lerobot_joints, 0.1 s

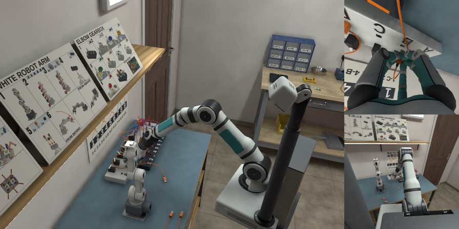R joints -6 44 91 48 17 -120, 774 130 87, 51 27 -82, 3 94 33, 11, tips 0 -12 144, 10 -3 144, 7 10 144, -5 15 146, -15 -10 146. Torso joints 622. Base. Camera -153 1164 1289, 44 -72 -53, -84 -55 5
{"j1.pos": -6.0, "j2.pos": 44.4, "j3.pos": 90.8, "j4.pos": 48.4, "j5.pos": 16.9, "j6.pos": -120.1, "grip.pos": 7, "thumb_x.pos": 0.0, "thumb_y.pos": -12.4, "thumb_z.pos": 144.5, "index_x.pos": 9.8, "index_y.pos": -3.2, "index_z.pos": 144.1, "middle_x.pos": 6.9, "middle_y.pos": 9.8, "middle_z.pos": 144.1, "ring_x.pos": -5.5, "ring_y.pos": 15.0, "ring_z.pos": 145.9, "little_x.pos": -15.4, "little_y.pos": -9.8, "little_z.pos": 146.0, "t1.pos": 622.0, "forward.pos": 0.0, "left.pos": 0.0, "turn_left.pos": 0.0}

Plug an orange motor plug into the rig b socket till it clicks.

{"j1.pos": -5.9, "j2.pos": 44.6, "j3.pos": 90.9, "j4.pos": 49.0, "j5.pos": 16.7, "j6.pos": -120.7, "grip.pos": 0, "thumb_x.pos": 0.0, "thumb_y.pos": -12.1, "thumb_z.pos": 144.5, "index_x.pos": 7.1, "index_y.pos": -2.4, "index_z.pos": 142.6, "middle_x.pos": 5.5, "middle_y.pos": 7.5, "middle_z.pos": 142.6, "ring_x.pos": -5.1, "ring_y.pos": 7.3, "ring_z.pos": 142.9, "little_x.pos": -11.3, "little_y.pos": -3.5, "little_z.pos": 143.2, "t1.pos": 622.1, "forward.pos": 0.0, "left.pos": 0.1, "turn_left.pos": 0.0}
